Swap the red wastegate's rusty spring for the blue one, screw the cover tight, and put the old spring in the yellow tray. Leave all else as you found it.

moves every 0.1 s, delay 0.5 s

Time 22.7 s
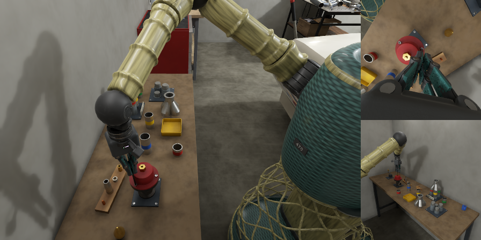C539 R461628355500600501412501453004e513523452

R500502499500497500500e498504501
R501502500500511500500e500500499
R502502501500517500500
R502502501500516500500
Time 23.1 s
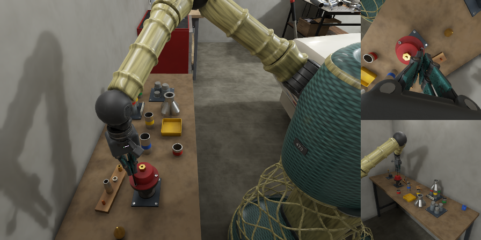C539 R461628355500600501414500449004e513523452

R500502500500503500500
R499502499500491500500
R499502499500491500500
R499502500500496500500
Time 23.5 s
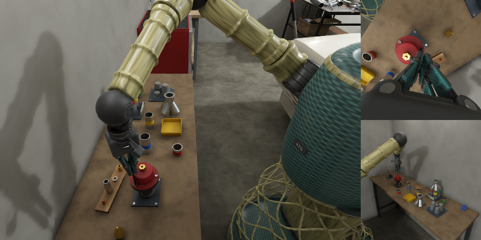C539 R462628355500600501410500457004e514523452

R500502500
hold
R500501500
R500496500e500501503
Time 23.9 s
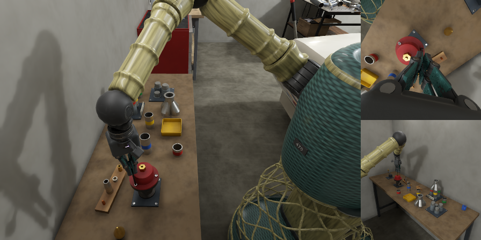C539 R462628355500600501411500454004e514523451

R500490500e501499504
R500483500e504495504
R500481500
R501487500
R500494499
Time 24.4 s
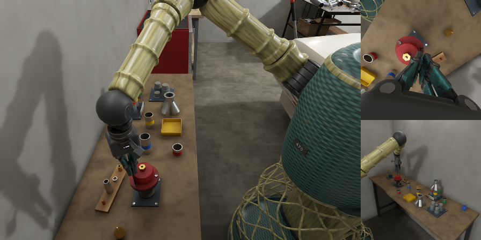C539 R461628355500600501412500453004e514523452

hold
R500499500
hold
hold
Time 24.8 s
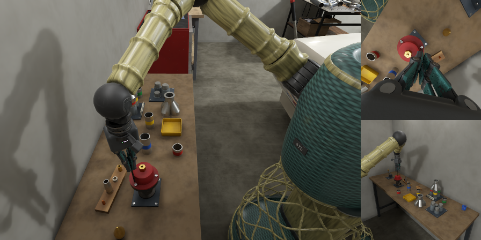C539 R461621355499600501412500453004e516520453

hold
hold
hold
R501512500500498500500
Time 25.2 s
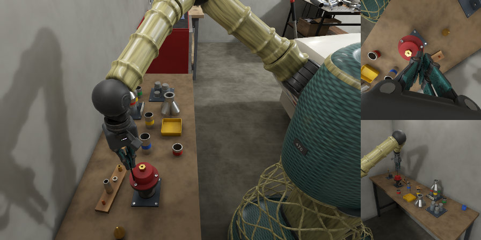C539 R461620355499600501412500453004e516520453

R501522500500497500500e492511499
R500518499e494510500
Re498503500
hold
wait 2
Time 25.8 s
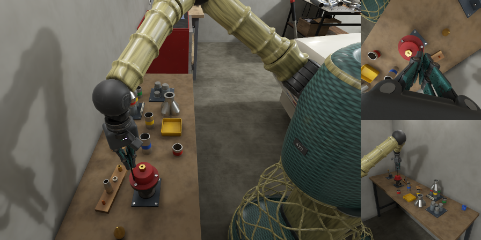C539 R462623356500600501413500452004e514522453

hold
R500501500
R500502500499500500500
R500504500
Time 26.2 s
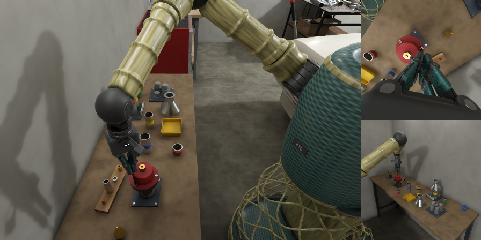C539 R462626355499600501413500451004e514523453

R500506500
hold
hold
R499502498500486500500
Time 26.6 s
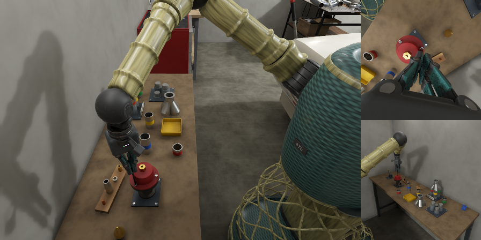C539 R461627355499600501413500451004e514523453

R497502497500471499500e493514505
R497502496500459499500e489521508
R497502494499451499500e488523509
R498502494499447499500e488523507
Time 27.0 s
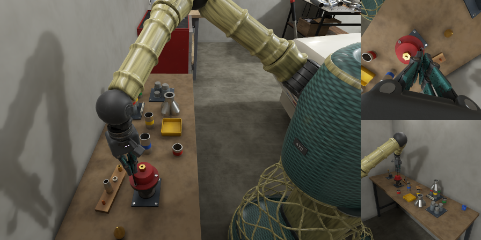C539 R461628355500600500413500451004e513524453

R499502493499446499500e489522506
R500502492499446499500e490521505
R501502492499446499500e491520504
R503501493499446500500e492519504
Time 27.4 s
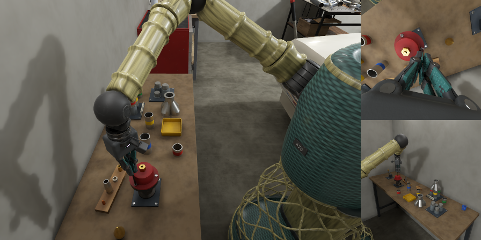C539 R460628355500600501437501422004e511528454

R504501494499446500500e493518505
R505501495499446500500e494517505
R505501496499447500500e494516505
R506501497499446500500e495515505
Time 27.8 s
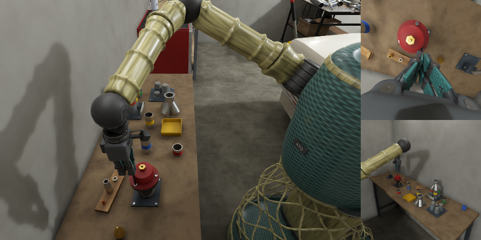C539 R460628352500600501521501402004e506539457

R506501498499446500500e495516506
R506501499499447500500e496515507
R506501501499446499500e497513508
R506501502499446499500e497514509
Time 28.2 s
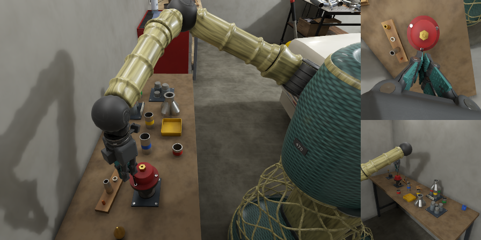C539 R461628349500600501585500447004e503545458

R506501503499446500500e497515509
R505501504499446500500e498514510
R503501505499447499500e498514510
R502501505500447499500e498514509
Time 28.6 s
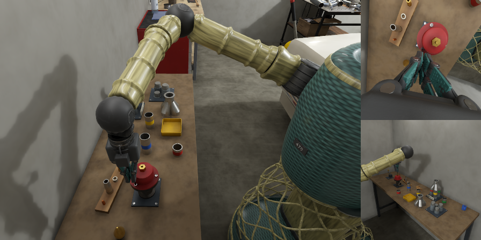C539 R464628349500600501599500514004e502550460

R501501505500448500500e499512509
R500501505499449500500e499513509
R498501506499448500500e499512508
R497501504499455500500e499510506
